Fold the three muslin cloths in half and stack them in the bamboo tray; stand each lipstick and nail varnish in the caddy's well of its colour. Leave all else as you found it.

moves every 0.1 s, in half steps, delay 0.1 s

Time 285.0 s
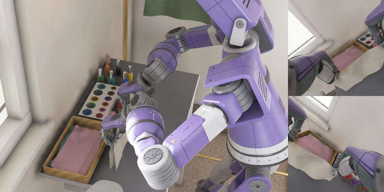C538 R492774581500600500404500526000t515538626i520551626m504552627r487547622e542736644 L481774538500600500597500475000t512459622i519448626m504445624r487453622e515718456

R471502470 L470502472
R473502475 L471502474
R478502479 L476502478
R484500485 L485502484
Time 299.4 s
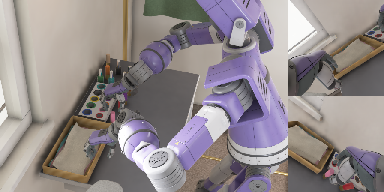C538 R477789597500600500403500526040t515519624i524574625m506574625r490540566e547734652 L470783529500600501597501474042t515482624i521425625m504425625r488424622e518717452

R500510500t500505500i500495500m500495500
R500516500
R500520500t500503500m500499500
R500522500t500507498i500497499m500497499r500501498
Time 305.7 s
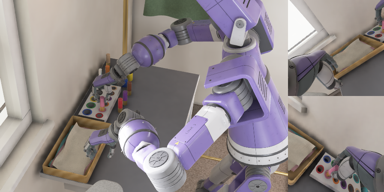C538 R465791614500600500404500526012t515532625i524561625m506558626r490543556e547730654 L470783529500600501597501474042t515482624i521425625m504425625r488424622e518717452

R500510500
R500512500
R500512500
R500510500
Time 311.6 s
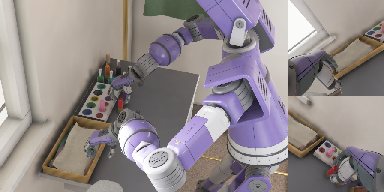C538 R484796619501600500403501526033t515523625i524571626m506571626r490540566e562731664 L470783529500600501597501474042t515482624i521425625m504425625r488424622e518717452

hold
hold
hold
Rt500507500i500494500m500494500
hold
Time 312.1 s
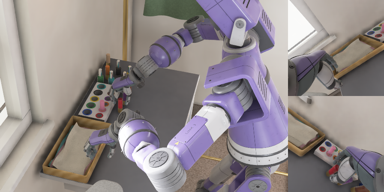C538 R484798619501600500403501526033t515523625i524571626m506571626r490540566e562732663 L470783529500600501597501474042t515482624i521425625m504425625r488424622e518717452

Rt500507500i500494500m500494500
Rt500506500i500494500m500494500
Rt500506500i500494500m500494500
Rt500506500i500494500m500494500
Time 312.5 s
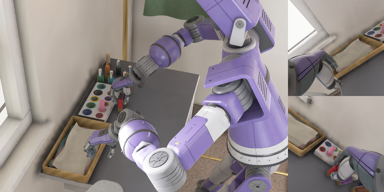C538 R484798619501600500403501526018t515531625i524564626m506563626r490540566e562732663 L470783529500600501597501474042t515482624i521425625m504425625r488424622e518717452

Rt500502499i500498499m500498499
Rt500507498i499497499m500497498
Rt501512496i499496498m500496497r500501498
Rt501513496i499495498m500495498r500500497
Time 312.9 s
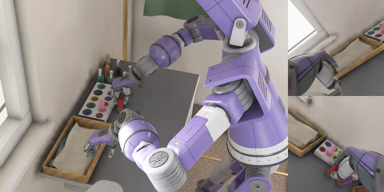C538 R484798619501600500403501526014t515532625i524561626m506560626r490540566e562732663 L470783529500600501597501474042t515482624i521425625m504425625r488424622e518717452

Ri499494498r500500497
Rm500494498r500500497
Rr500500497
Rr500500497
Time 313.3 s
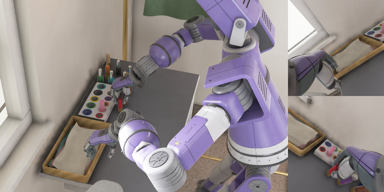C538 R484798619501600500403501526012t515534624i524561625m506561626r490540562e562732663 L470783529500600501597501474042t515482624i521425625m504425625r488424622e518717452

hold
R500498500t502511497r500501497
R500494500
R500486500
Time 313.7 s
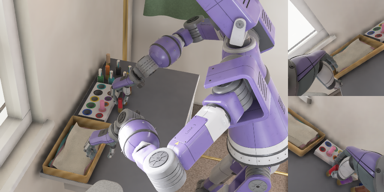C538 R484798619501600500403501526012t515534625i524561625m506560626r490541558e562732663 L470783529500600501597501474042t515482624i521425625m504425625r488424622e518717452

R500480500r500501499
R499474497
R497470492
R493470480r500501499e482488497
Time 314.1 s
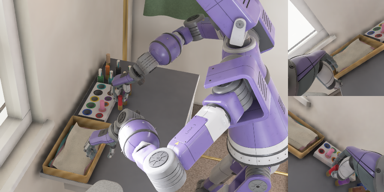C538 R484793619500600500403500526012t515533625i524561625m506560626r490542557e562731664 L470783529500600501597501474042t515482624i521425625m504425625r488424622e518717452

R488472470
R481478461
R471482457
R465490457
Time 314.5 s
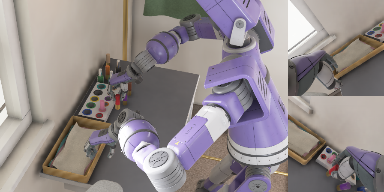C538 R481788612501600500403501525012t515533625i524561625m506560626r490543556e557730662 L470783529500600501597501474042t515482624i521425625m504425625r488424622e518717452

R457496462
R451498471
R450498481
R451500488e468496473
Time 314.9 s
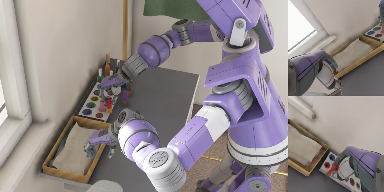C538 R472787605501600500403501526012t515533625i524561625m506560626r490543556e549731655 L470783529500600501597501474042t515482624i521425625m504425625r488424622e518717452

R455504494501500503500e472496477
R467508498e481498482
R480512501
R489510500
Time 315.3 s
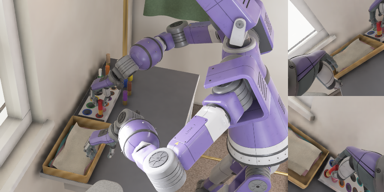C538 R464788604500600500403500526012t515533625i524561625m506560626r490543556e543731650 L470783529500600501597501474042t515482624i521425625m504425625r488424622e518717452

R496510499
hold
hold
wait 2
R499502502
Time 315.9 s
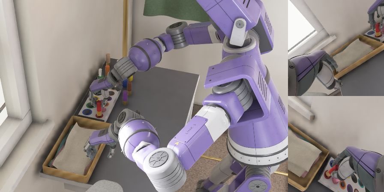C538 R463789604500600500403500525012t515533625i524561625m506560626r490543556e542732649 L470783529500600501597501474042t515482624i521425625m504425625r488424622e518717452

hold
R499504502
R499504502
R499506502
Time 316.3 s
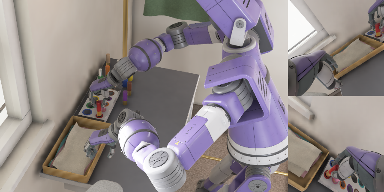C538 R463790604500600500403500526012t515533625i524561625m506560626r490543556e543732649 L470783529500600501597501474042t515482624i521425625m504425625r488424622e518717452

R500506500
R501506498
R500504500
R500506500
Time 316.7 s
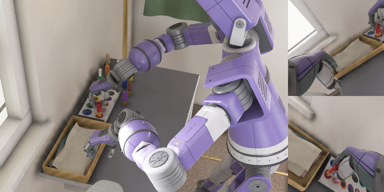C538 R463791604500600500403500526012t515533625i524561625m506560626r490543556e543732648 L470783529500600501597501474042t515482624i521425625m504425625r488424622e518717452

R502508501499500502500
R503510499
R502510501501500503500
R502512501501500503500
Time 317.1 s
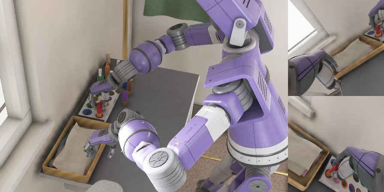C538 R463793604499600500403499525012t515533625i524561625m506560626r490543556e543733648 L470783529500600501597501474042t515482624i521425625m504425625r488424622e518717452

R503512499500500504500
R503510499
R500508500
R499506502
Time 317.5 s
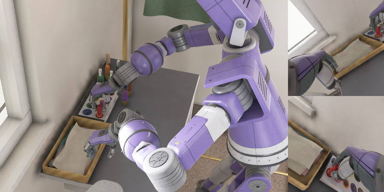C538 R463795604497600501403497525012t515533625i524561625m506560626r490543556e544735648 L470783529500600501597501474042t515482624i521425625m504425625r488424622e518717452

R500506500
R500504500
R500504500
hold
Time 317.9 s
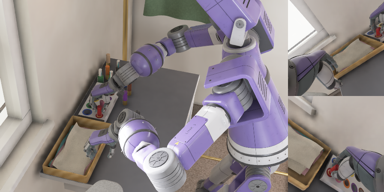C538 R463796604497600501403497525012t515533625i524561625m506560626r490543556e544735648 L470783529500600501597501474042t515482624i521425625m504425625r488424622e518717452

R500502500
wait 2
Rt501506499i499497500m500497499
Rt500499500i500499500m500499500
R500502500i500501500m500501500
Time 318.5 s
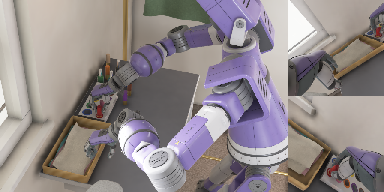C538 R463797604497600500403497525013t515533625i524561626m506560626r490543556e545735648 L470783529500600501597501474042t515482624i521425625m504425625r488424622e518717452

Rt500499500i500502500m500502500
Rt500499500i500503500m500503500
Rt500497500i500503500m500503500
Rt500492500i500508500m500508500r500499504
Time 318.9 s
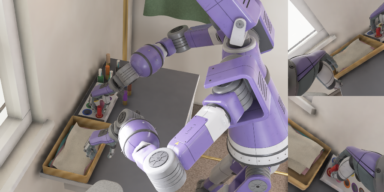C538 R463797604497600501403497525017t515531625i524564626m507563626r490543556e545736648 L470783529500600501597501474042t515482624i521425625m504425625r488424622e518717452

Ri500506500r500498506
Rm500505499r500497507
Rr500499505
Rr500500504
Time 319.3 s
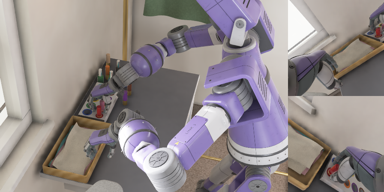C538 R463797604497600501403497525031t515524625i524570626m507570625r490540563e545736648 L470783529500600501597501474042t515482624i521425625m504425625r488424622e518717452

hold
hold
Rr500500501
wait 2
R500496500
R500490500
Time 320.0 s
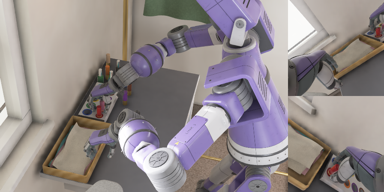C538 R463797604497600501403497525032t515523625i524570626m507570625r490540566e545736648 L470783529500600501597501474042t515482624i521425625m504425625r488424622e518717452

R500482500
R500476500
R500470500
R500468500
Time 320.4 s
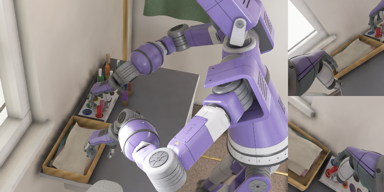C538 R463793604497600500403497525032t515523625i524570626m507570625r490540566e544734648 L470783529500600501597501474042t515482624i521425625m504425625r488424622e518717452

R503470503e496482511
R508474507
R518480520501500498500
R529486530
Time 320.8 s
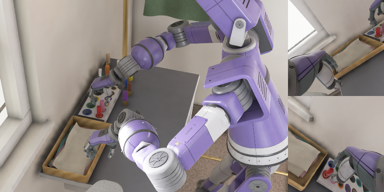C538 R464787606497600501403497525032t515523625i524570626m507570625r490540566e544731651 L470783529500600501597501474042t515482624i521425625m504425625r488424622e518717452

R539492543499500497500
R545498549
R552500556
R553500557499500497500
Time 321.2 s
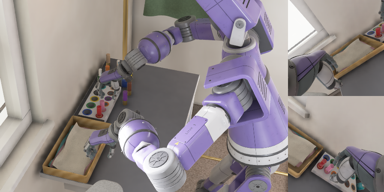C538 R471785613498600500403498526032t515523625i524570626m507570625r490540566e552729658 L470783529500600501597501474042t515482624i521425625m504425625r488424622e518717452

R555500559e558476544
R553502557500502496500e555474540
R547502550e552478533
R538506540e545484523
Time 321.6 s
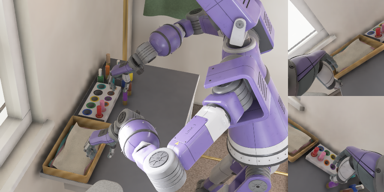C538 R482785625499600500403499526032t515523625i524570626m507570625r490540566e564725668 L470783529500600501597501474042t515482624i521425625m504425625r488424622e518717452

R527510531
R520520520
R511526511
R503528503
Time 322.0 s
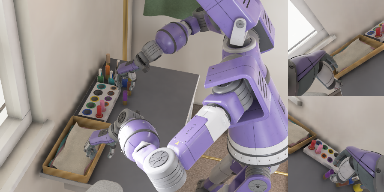C538 R489788632500600500404500526032t515523625i524570626m507570625r490540566e571723671 L470783529500600501597501474042t515482624i521425625m504425625r488424622e519717452

R501530498
R498530499
R499528502
R500524500
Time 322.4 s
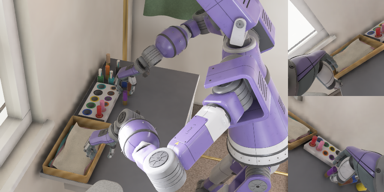C538 R489794632500600500404500526032t515523625i524570626m507570625r490540566e571726670 L470783529500600501597501474042t515482624i521425625m504425625r488424622e518717452

R500516500
R501510498
R500506500
hold
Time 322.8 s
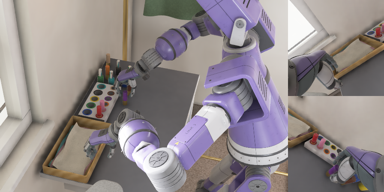C538 R489797632500600500404500526032t515523625i524570626m507570625r490540566e571728669 L470783529500600501597501474042t515482624i521425625m504425625r488424622e518717452

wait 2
Rt500507499i499493499m500496500
hold
Ri500494500m500496501
Rt500504500i500496500m500496500
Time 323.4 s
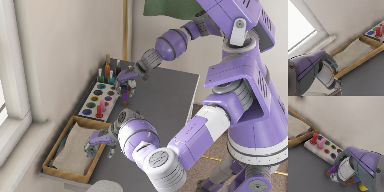C538 R489798632500600500404500526023t515528624i524565625m507567625r490540566e571728669 L470783529500600501597501474042t515482624i521425625m504425625r488424622e518717452

Ri500496500m500495500
Rt500503500i500495500m500494500
Rt500499500i500499500m500495500
Ri500501500m500495500
